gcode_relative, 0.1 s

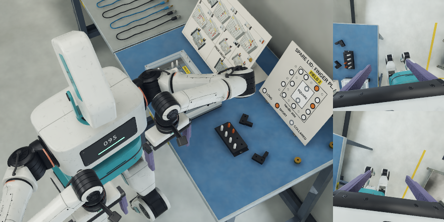R 338 -157 224, 0 0 -100, 0 -100 0, 128. L 276 129 225, 0 0 -100, 0 -100 0, 128. Base. Camera 821 -255 1402, -47 33 -82, 62 78 -4

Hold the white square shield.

T2 G91 G1 X-0.4 Y0.6 Z0.0
M100 (base) 0.0 0.0 1.8
